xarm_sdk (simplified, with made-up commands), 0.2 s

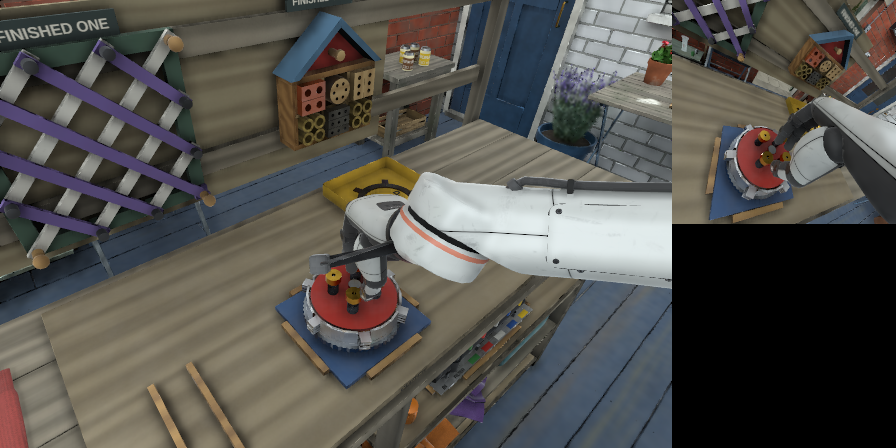R 548 65 153, 13 -8 -99, 87 -48 15, 30, tips 21 41 177, 34 92 178, 9 92 178, -14 57 91, -30 55 82. Base. Camera 238 390 614, 59 -51 -63, -63 -77 3
arm.set_servo_cartesian([547.6, 65.2, 152.9, 171.5, 0.3, 61.2])
arm.set_gripper_position(188)
arm.move_thumb(21.0, 40.6, 176.9)
arm.move_index(34.1, 92.1, 178.2)
arm.move_middle(8.6, 92.2, 178.0)
arm.move_ring(-13.9, 57.4, 91.5)
arm.move_little(-30.3, 55.4, 82.2)
base.move(0.0, 0.0, 0.0)

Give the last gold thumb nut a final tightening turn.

arm.set_servo_cartesian([546.4, 55.6, 152.5, 171.3, -0.3, 74.2])
arm.set_gripper_position(189)
arm.move_thumb(21.2, 40.8, 176.9)
arm.move_index(34.0, 92.6, 178.1)
arm.move_middle(9.4, 92.1, 177.9)
arm.move_ring(-13.9, 57.2, 93.5)
arm.move_little(-30.3, 55.4, 84.2)
base.move(0.0, -0.1, 0.0)
